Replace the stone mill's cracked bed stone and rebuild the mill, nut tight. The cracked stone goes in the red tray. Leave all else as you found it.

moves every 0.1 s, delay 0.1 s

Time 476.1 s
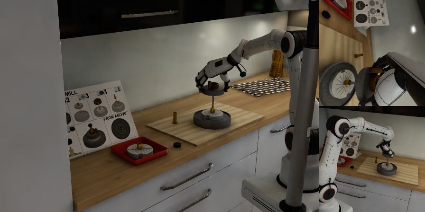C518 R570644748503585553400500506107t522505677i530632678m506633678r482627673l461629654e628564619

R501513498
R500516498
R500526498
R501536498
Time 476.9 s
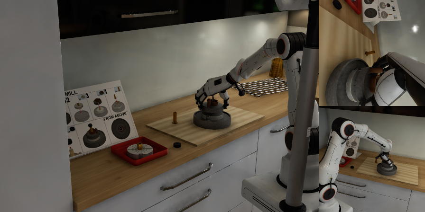C518 R571667748503585553400500506106t522505677i530632678m506633678r482627673l461629654e627567626

R501505498
R501502498t498530499m501488499
hold
hold
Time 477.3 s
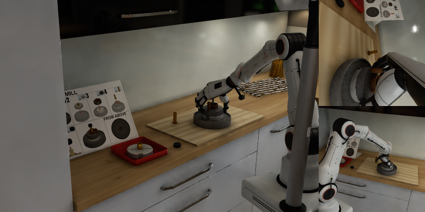C518 R571671748503585553400500506106t522505677i530632678m506633678r482627673l461629654e626567627

R501503499t499515501i500490501m500494500
Rt501500500i500501500m499500500
Rt501499500m500501500r500501500l500501500
R501500499t501499500i500502500m500502500r500502500l500502499
R501491499t501499500i500502500m501502500r500503500l500503499
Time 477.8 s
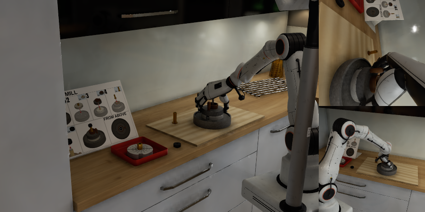C518 R571671748503584554400500506109t521503677i530634678m505634678r482627673l461629654e626567627

R500481499t500498500i500502500m500503500r500504500l500504498
R500476499t500492500i500505500m500506500r500511500l499510496
R500477499i500504500m500504500r500510500l499510496
R501486499
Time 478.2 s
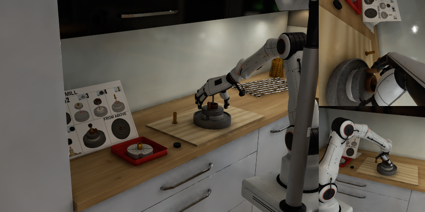C518 R571665748503584553400500506118t521499677i530638678m506638678r482633673l462631653e627566625

Rl499505498
hold
hold
R498492499501499500500t500504500i500494500m500495500r500495500l500496502
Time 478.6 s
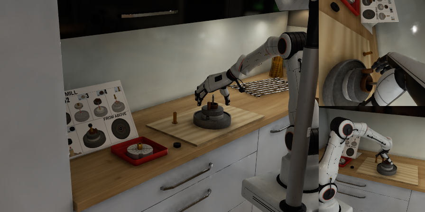C518 R571662748503585553400500506125t521493677i530640678m506640678r482640673l460640650e627566624

R495484499501498500500t500510500i500488500m500489500r500490500l500492503
R491473499501497500500t500510500i500488500m500488500r500489500l500490504
R488467499501496500500t500510500i500488500m500488500r500489500l500491503
R482466499502495500500t500509500i500488500m500488500r500489500l500491502
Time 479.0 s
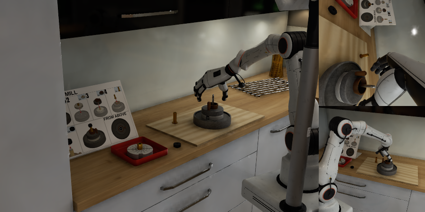C518 R567654748501584555400500502104t522503677i530628678m506629678r482630673l460631653e627565622

R476469498502494500500t500509500i500488500m500488500r500488500l501488501
R468479498501494501500t500509500i500488500m500488500r500488500l500487500
R464490498501495501500t500509500i500488500m500488500r500488500l500488500
R462502498502495501500t500509500i500488500m500488500r500488500l500488500
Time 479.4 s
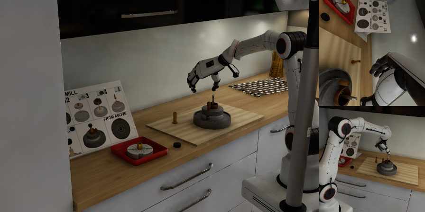C518 R555643748497583556400500494077t522514677i530612678m506614678r482615673l461615655e625565622

R462510498503494501500t500509500i500488500m500487500r500488500l500489500
R465519498502494501500t500510500i500495500m500494500r500495500l500495500
R468524498502495501500t500511500i500496500m500495500r500494500l500496500
R471527498502495501500t500501500i500499500m500499500
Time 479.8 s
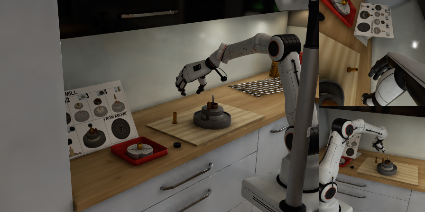C518 R540647747493581558401500487055t522524677i530600678m506601678r482603673l461604655e619569627

R473529498502494501500t500509498i500492499m500495499
R475529498502494501500t500503500i500499500m500499500
R477529498502495501500t500507499i500498500m500498500
R482522498502497501500t501516497i500494499m500496499
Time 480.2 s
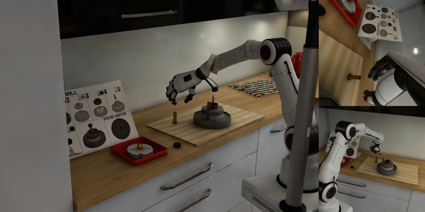C518 R526661747487580559402501478042t522533676i530596678m506598678r482599673l461602655e613573634

R489514499502498501500t500502500i500501500m500500499
R495506499t499497501m500502500
R500502499500499501500t499492502
hold
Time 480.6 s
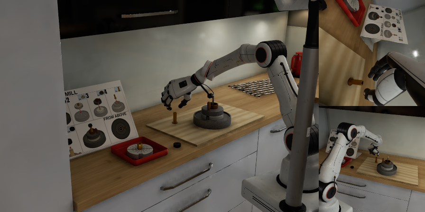C518 R521667747486579560403501476037t522538676i530596678m506597677r482599673l461602655e610576636

R502499500i500501500
hold
hold
R501505499
R502512498
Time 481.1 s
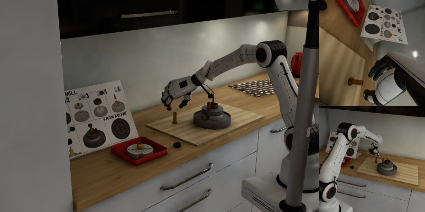C518 R521667747485579560403500475042t521535677i530598678m506598678r482599673l461602655e610576637

R502520498
R502524499
R501520499
R501511499
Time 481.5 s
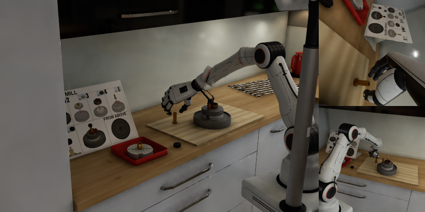C518 R521674746485579560403500475042t521535677i530598678m506598678r482599673l461602655e609578639

R501502499
R501500499
hold
hold
Rt500504500i500498500m500498500r500497500l500497500
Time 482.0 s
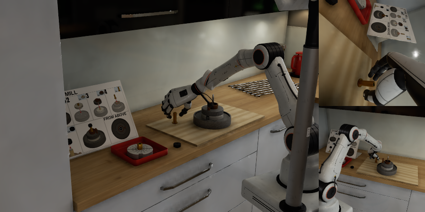C518 R521678746485579560403500475042t521535677i530598678m506598678r482599673l461602655e608579640

Rt500506500i500496500m500495500r500494500l500495500
Rl500495500
Rt500505500i500496500m500495500r500494500l500495500
Rt500505500i500496500m500495500r500494500l500495500
Ri500496500m500495500r500494500l500495500
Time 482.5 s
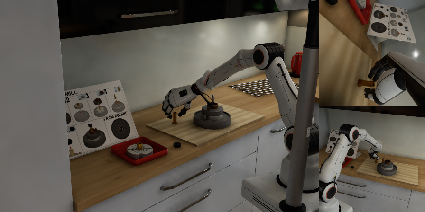C518 R521678746485579560403500475031t521541677i530594678m506593678r482593673l461596655e608579640

Rt500505500i500496500m500495500r500494500l500495500
Rt500504500i500496500m500495500r500494500l500495500
Rt500505500i500496500m500495500r500494500l500495500
Rt500505500i500496500m500495500r500494500l500495500
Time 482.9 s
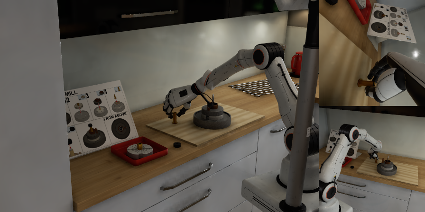C518 R521678746485579560403500475021t521546677i530589678m506588678r482586673l461591655e608579640

Rt500505500i500496500m500495500r500494500l500495500
Rt500500499i500495500m500499500r500494500l500495500
Rt500499499i500495500r500495500l500495500
Rt500505499i500499500m500498499r500501500l500497500
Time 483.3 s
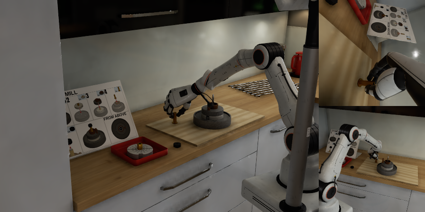C518 R521678746485579560403500475013t522549677i530584678m506583679r482577673l460583655e608579640

Rt500511498i500499499m500497499
Rt501513497i500498499m500497499
R501498500i499496498
R501491500m500495498
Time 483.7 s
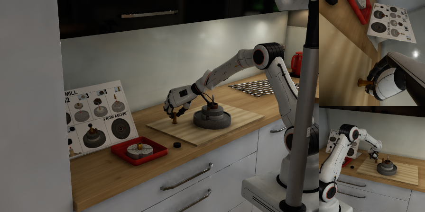C518 R521678746485579560403500475011t522551677i530584678m506583678r482578673l460580655e608579640

R502481500t500508498
R509467500499502500500t500509498i500494498
R517458500498503500500t500510497i500493498
R523454500497504500500t500512496
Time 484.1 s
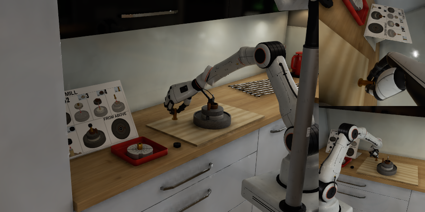C518 R523671747486579559403500476011t522552677i530584678m505583678r482578673l460580655e610577637

R527456501496505499500t500512496m501494497
R529456502495505499500
R529456502495506499500
R532458501495506499500m500494498
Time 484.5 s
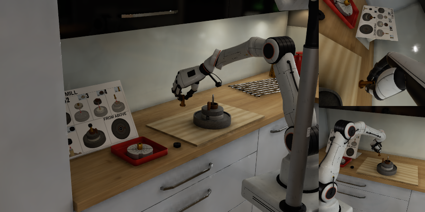C518 R532654747489582557402500481009t522553676i530583678m506583678r482578673l460580655e617571631

R535461501495506499500
R541468502495506499500
R545477502495506499500
R548488502495506499500
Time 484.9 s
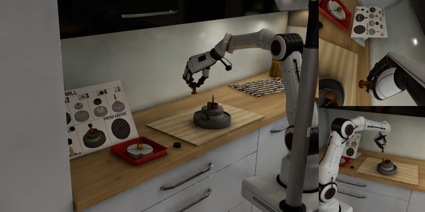C518 R546637747494585552401499490009t522553676i530583678m505583678r482578673l460580655e622567626

R547497502496505499500
R537503501497504499500
R524504500498503499500
R512502499t498511497
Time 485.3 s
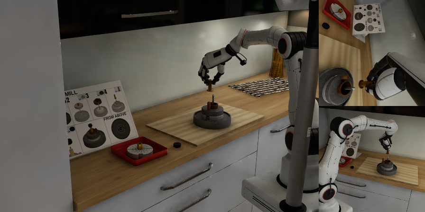C518 R568634748498589546400499498009t522553676i530583678m505583678r482578673l460580655e628566623

hold
hold
R500499499
hold
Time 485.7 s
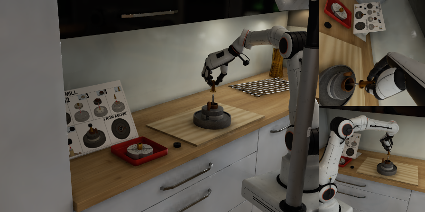C518 R571634748500589546400500499009t522553677i530583677m505583679r482578673l460580655e628565623

R502502498499500502500
R504506498498500504500m501493497
R504510499498500503500
R502512499499500502500
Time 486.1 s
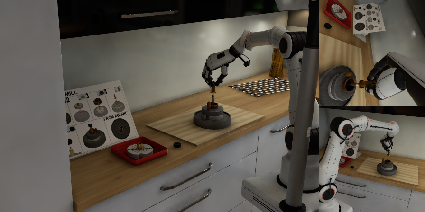C518 R571636747497590544400497499009t522553677i530583677m505583679r482578673l460580655e629566624

R501516498
R501521498
R501530499
R501536499
